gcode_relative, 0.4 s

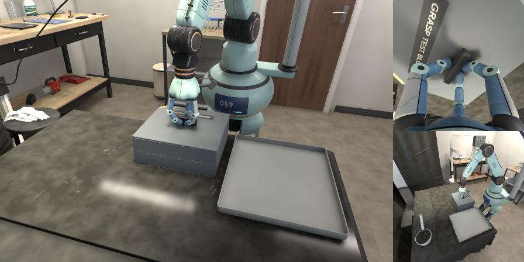R 387 -98 877, 0 0 -100, 100 4 0, 20, tips 0 -24 146, 11 9 144, -12 9 143. Base. Camera 1091 143 1280, -83 -23 -51, -29 96 3

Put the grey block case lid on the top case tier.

G91 G1 X0.0 Y0.0 Z0.0 A0.0 B0.0 C0.0 S39.7
M100 (thumb) 0.0 0.5 0.0
M100 (index) 5.6 2.3 1.0
M100 (middle) -4.6 2.3 1.0
